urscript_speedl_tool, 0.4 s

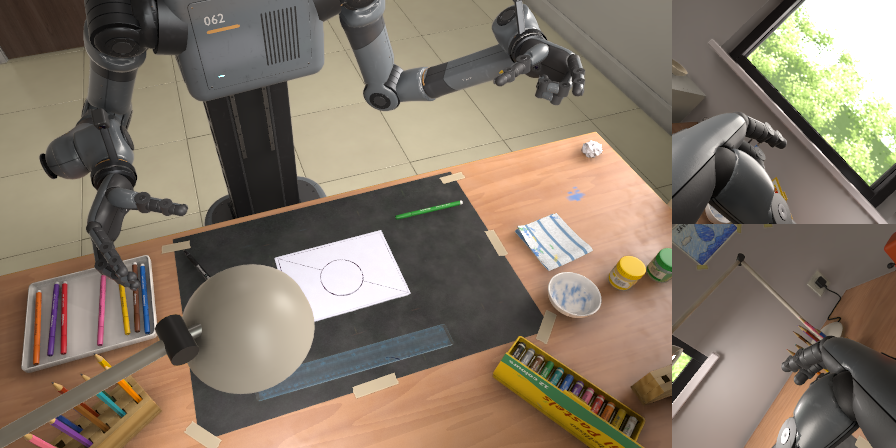R -265 547 402, 87 6 -50, -50 11 -86, 96, tips 17 -13 122, 29 106 124, 6 102 125, -18 105 121. L 316 473 643, -55 1 -84, -83 13 54, 71, tips 17 13 122, 29 -105 124, 6 -43 76, -13 -40 67. Camera 741, -1 79 62, 100 1 0

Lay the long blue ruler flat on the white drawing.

speedl(in_tool([0.000, 0.000, 0.000, 0.00, 0.00, 0.00]), a=5) # right
rq_move(67) # right
set_thumb([0.000, 0.000, 0.000]) # right
set_index([0.000, -0.002, 0.000]) # right
set_middle([0.000, -0.109, -0.113]) # right
set_ring([0.009, -0.142, -0.134]) # right
speedl(in_tool([0.000, 0.000, 0.000, 0.00, 0.00, 0.00]), a=5) # left
rq_move(68) # left
set_thumb([0.000, 0.000, 0.000]) # left
set_index([0.000, 0.000, 0.000]) # left
set_middle([0.000, 0.000, 0.000]) # left
set_ring([0.000, 0.000, 0.000]) # left
